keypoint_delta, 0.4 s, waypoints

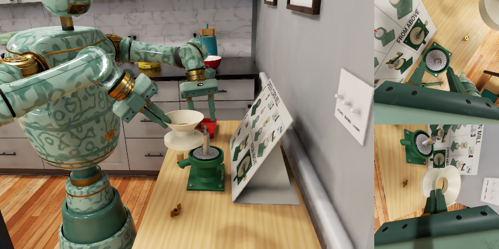R -71 286 704, 67 73 13, 71 -68 16, 4. L 32 361 896, 10 94 -33, -97 2 -25, 52. Base. Camera 567, -2 39 92, 100 5 0

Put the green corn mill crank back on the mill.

R500500500503495501497502499 L518554564468502530461502470 B500500500
